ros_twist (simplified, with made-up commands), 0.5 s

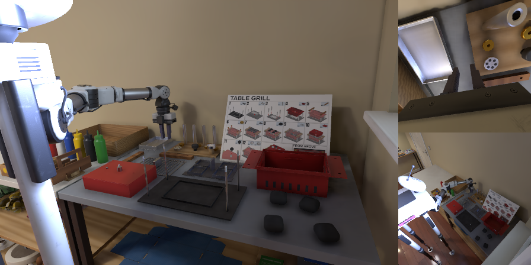R 890 69 67, 0 0 -100, 1 -100 0, 26. Base. Camera -128 -604 423, 87 42 -28, 41 -91 -6

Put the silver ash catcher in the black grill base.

twist: {linear: {x: 0.028, y: 0.031, z: 0.015}, angular: {x: 0.00, y: -0.31, z: 0.00}}
gripper: {position: 0.027}
cmd_vel: {linear: {x: 0.000, y: 0.000}, angular: {z: 0.000}}
